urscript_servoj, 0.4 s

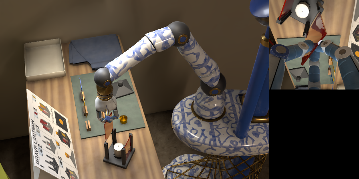R joints 0 26 23 91 -11 66 48, 521 135 1071, 0 -1 -100, 92 -39 1, 0, tips 0 -9 146, 4 3 146, -5 3 146. Torso joints 576. Base. Camera 426 1212 2384, -1 -69 -73, -100 3 -1
servoj([0.0025, 0.4509, 0.3947, 1.5848, -0.1989, 1.1453, 0.8352])
rq_move(255)
set_thumb([0.000, -0.009, 0.146])
set_index([0.004, 0.003, 0.146])
set_middle([-0.005, 0.003, 0.146])
set_torso([0.576])
set_base([0.000, 0.000, 0.0000])

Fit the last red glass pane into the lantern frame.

servoj([-0.0036, 0.4601, 0.3915, 1.5993, -0.2093, 1.1223, 0.8448])
rq_move(175)
set_thumb([0.000, 0.022, 0.122])
set_index([-0.030, -0.018, 0.107])
set_middle([0.029, -0.018, 0.108])
